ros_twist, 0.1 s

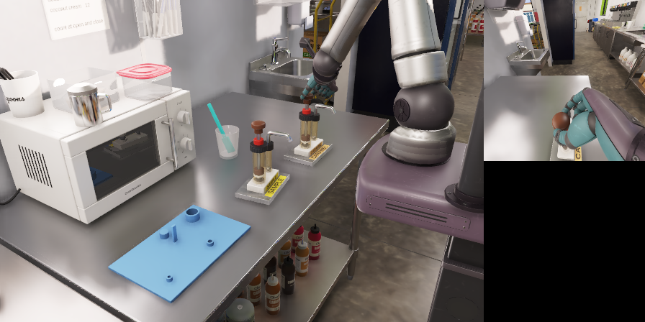R 441 -335 231, 61 -18 -77, -28 -96 0, 20, tips 16 22 125, 15 70 125, 7 45 64, -10 42 57, -22 41 52. Base. Camera -24 889 660, 45 -76 -46, -87 -50 -3

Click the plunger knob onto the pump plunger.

twist: {linear: {x: 0.000, y: 0.000, z: 0.000}, angular: {x: 0.00, y: 0.00, z: 0.00}}
gripper: {position: 0.005}
thumb: {thumb_x: 0.005, thumb_y: 0.104, thumb_z: -0.037}
index: {index_x: 0.015, index_y: -0.102, index_z: -0.032}
middle: {middle_x: 0.000, middle_y: -0.011, middle_z: 0.020}
ring: {ring_x: 0.001, ring_y: 0.009, ring_z: 0.011}
little: {little_x: 0.000, little_y: 0.000, little_z: 0.000}
cmd_vel: {linear: {x: 0.000, y: 0.000}, angular: {z: 0.00}}
